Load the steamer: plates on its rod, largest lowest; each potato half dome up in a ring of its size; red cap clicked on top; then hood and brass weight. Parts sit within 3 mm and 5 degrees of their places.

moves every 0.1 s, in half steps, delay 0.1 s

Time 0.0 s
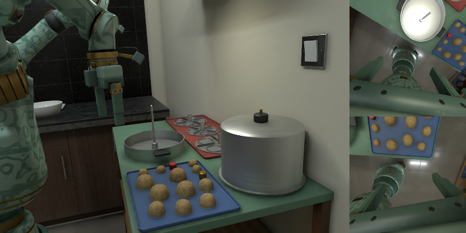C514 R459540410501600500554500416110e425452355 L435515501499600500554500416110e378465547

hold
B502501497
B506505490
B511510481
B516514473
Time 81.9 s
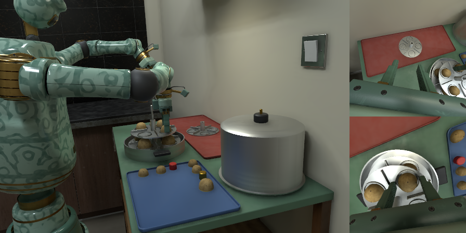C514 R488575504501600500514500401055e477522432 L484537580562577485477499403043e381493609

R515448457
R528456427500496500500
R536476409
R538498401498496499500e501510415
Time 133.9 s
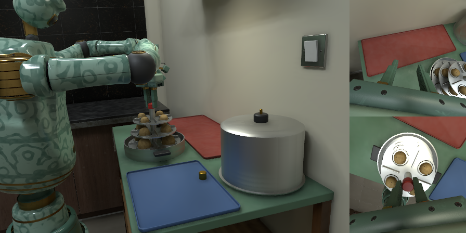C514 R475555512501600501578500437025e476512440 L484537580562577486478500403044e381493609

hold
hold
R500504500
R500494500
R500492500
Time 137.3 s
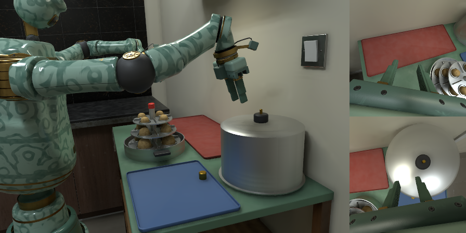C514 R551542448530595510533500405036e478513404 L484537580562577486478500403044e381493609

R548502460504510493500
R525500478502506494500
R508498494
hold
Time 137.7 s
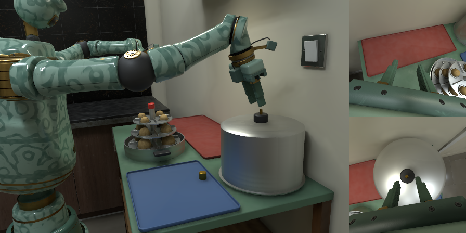C514 R559543441534594510526501404036e478512406 L484537580562577486478500403044e381493609

hold
R499498502
hold
R499498502500500500528
hold
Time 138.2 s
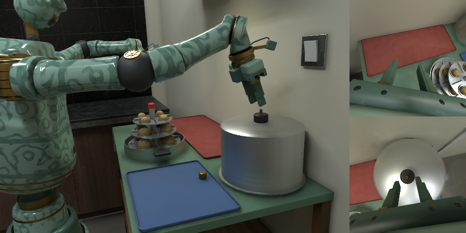C514 R559542441534594510526500404036e478512406 L484537580562577486478500403044e381493609

R498498499
hold
R502508501
R505524504
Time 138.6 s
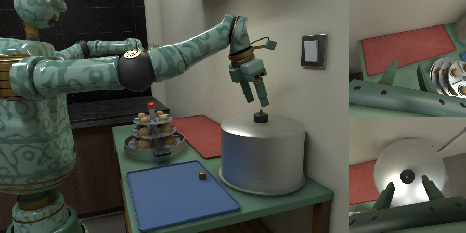C514 R560543441534594510526500404064e478512406 L484537580562577486478500403044e381493609

R509538505
R511546503
R511542503
R510534503
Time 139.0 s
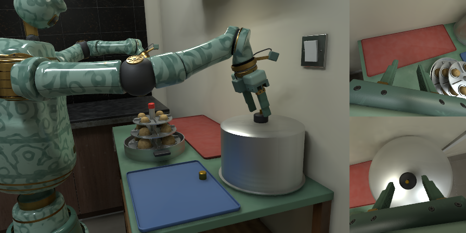C514 R562552442534594510526500404064e478516409 L484537580562577486478500403044e381493609

R506522502
hold
hold
hold
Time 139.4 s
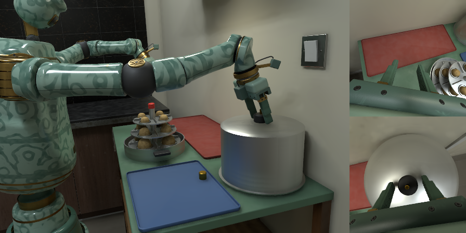C514 R563555442534594510526500404064e478517410 L484537580562577486478500403044e381493609

hold
R500498500500500500460
R498498499500500500460
R498498499500500500460
R498498499500500500490
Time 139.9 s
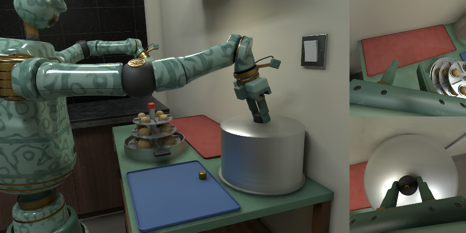C514 R563555442534594510526500404042e478517410 L484537580562577486478500403044e381493609

R498494501500500500490
R493472504500500500490
R484446512500498500500
R462426530501492498500
R440420547501486498500
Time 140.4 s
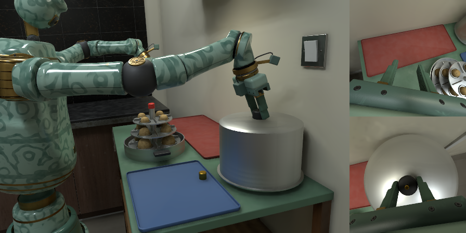C514 R562551443533594509527500404042e478515410 L485538580562577486478500403044e381493609

R429424556501484498500
R428428558502484499500
R428430558502484501500
R426430557500484500500
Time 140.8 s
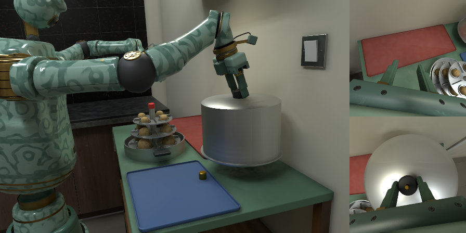C514 R546535456532594514538500407042e478510405 L485538580562577486478500403044e381493609

R426430559501484498500
R426430559501484498500
R426430559501484498500
R426430559502484499500
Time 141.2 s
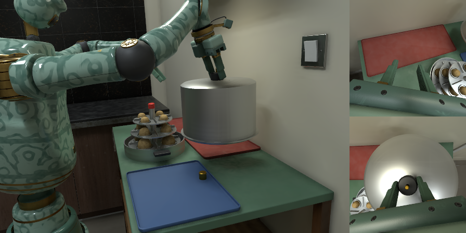C514 R533523467531594516547500412042e478505406 L485537580562577486478500403044e381493609

R424430558502484499500
R424430557501484498500
R423434560501482498500
R421440562500482500500
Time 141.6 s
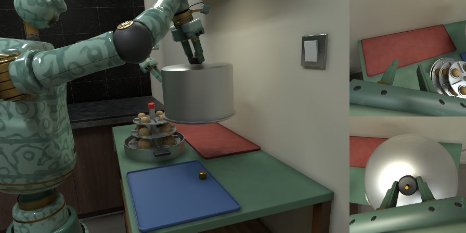C514 R515508481528594520558500418042e476492412 L485537580562577486478500403044e381493609

R418450563501484498500
R413462566502484499500
R411476567502482499500
R413486566500484500500
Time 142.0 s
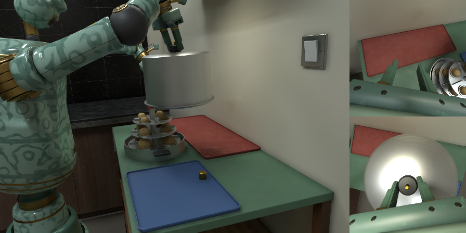C514 R498500495526594524567500426042e473483420 L484537580562577486478500403044e381493609

R413498566500484500500e493494550
R416506564500484500500e494500548
R430510552500486500500
R450506535500492500500
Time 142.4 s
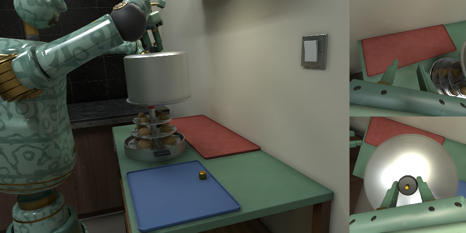C514 R482501508523594526575500434042e472482429 L484538580562577486478500403044e381493609

R472500517501496498500
hold
hold
hold
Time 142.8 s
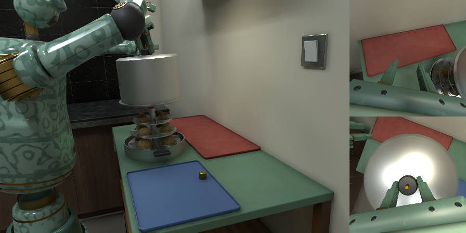C514 R475502513522594527577500437042e471482433 L485538580562577486478500403044e381493609

hold
hold
R498514499499500502500
R496538499
R499562498498500501500
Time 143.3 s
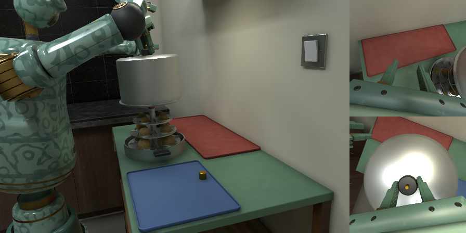C514 R475505513522594527577500437042e472485432 L484537580562577486478500403044e381493609

R499578498e520560496
R497588497e521570494
R497588497499500502500
R497576497
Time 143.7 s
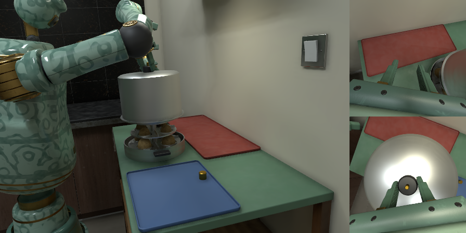C514 R475524513522594527577500436042e477498431 L485538580562577486478500403044e381493609

R496568499
R498552499
R499538498
R497518497
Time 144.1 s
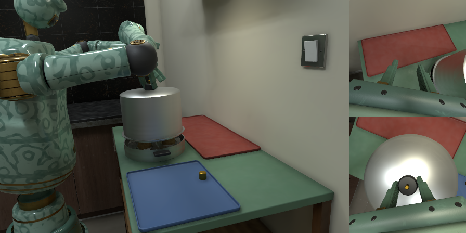C514 R475537513521594526577500437042e478506431 L485538580562577486478500403044e381493609

hold
hold
hold
R500504500
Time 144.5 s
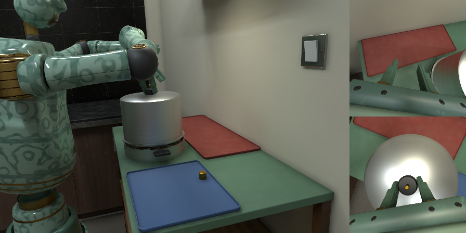C514 R475540513521594526577500437042e478508430 L484537580562577486478500403044e381493609

R502512501
R500516500
R500514500e500522500
Re499516502
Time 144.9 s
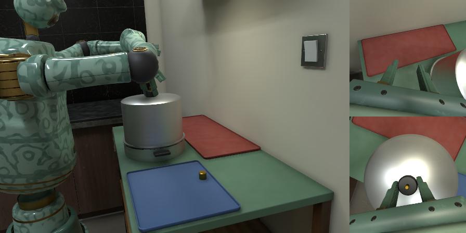C514 R476544513521594526577500436042e478512430 L485538580562577486478500403044e381493609

R496498499
R498498499
hold
R498502499500500500522
hold
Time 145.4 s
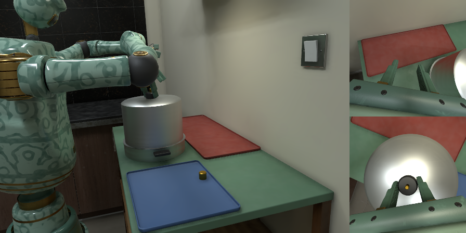C514 R475544513521594526577500436042e478513431 L484537580562577486478500403044e381493609

hold
hold
R501494498
R501472498
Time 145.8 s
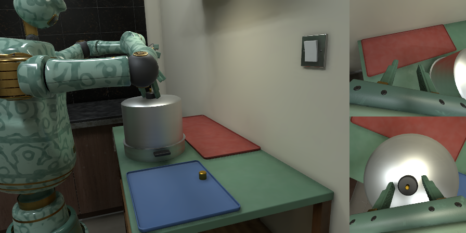C514 R475545513521594526577500436064e478513431 L484538580562577486478500403044e381493609

R501446496
R510426480498502501500
R525422458497506503500
R539448432496510507500
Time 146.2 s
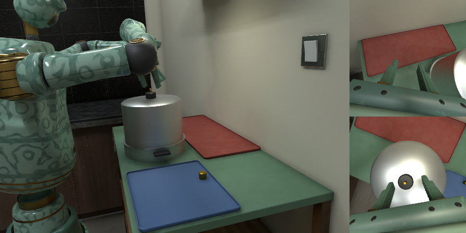C514 R478530509521595525576500435064e478501427 L484537580562577486478500403044e381493609

R549482414493512508500e504494432
R552514409493512508500e504516426
R551538413493514508500e501528427
R545556420493514508500e499538435
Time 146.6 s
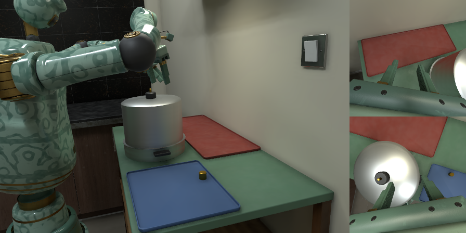C514 R488530492517596520570502429064e478501415 L484538580562577486478500403044e381493609

R541570427491512508500e496548443
R537576432492512506500
R537578434494514507500
R536578436493514508500
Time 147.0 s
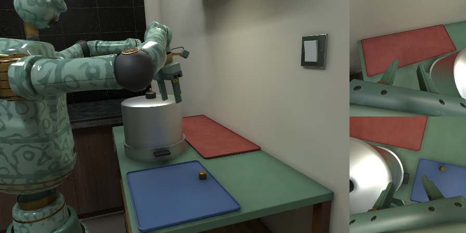C514 R497546477513598514563502422064e477511402 L484537580562577486478500403044e381493609

R537578434493514508500
R536578436494512507500
R536578436494512507500
R537576434494512507500
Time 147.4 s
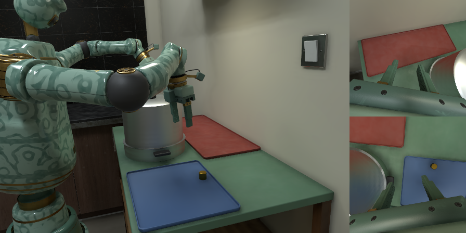C514 R505563463508599508555502417064e474521393 L484537580562577486478500403044e381493609

R537576434494514507500e482544476
R536576436494514507500
R534574437494512507500
R528560448494510505500
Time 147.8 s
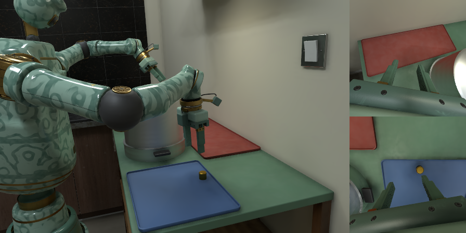C514 R514580448503600503546501411064e471530388 L484537580562577486478500403044e381493609

R520544462495508503500
R510522482
R504506495
hold
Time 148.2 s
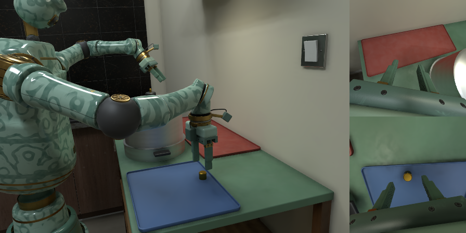C514 R517588441501600500542500409064e469534387 L484537580562577486478500403044e381493609

hold
R498498499500500500472
hold
hold
hold
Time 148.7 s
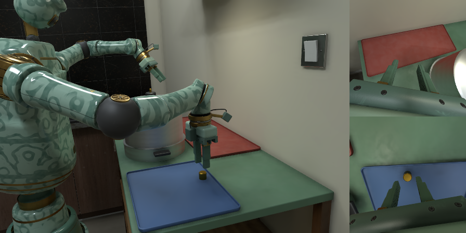C514 R517588441501600500542500409036e469534387 L484537580562577486478500403044e381493609

R499502502
R499522502
R500544500
R500550500
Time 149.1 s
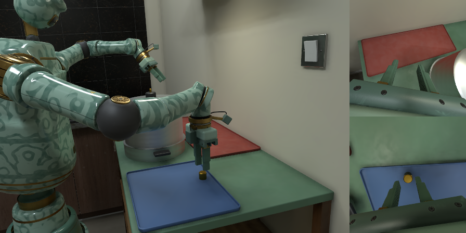C514 R517592442501600500542500409036e469535387 L484537580562577486478500403044e381493609

R500542500
R500524500
hold
hold
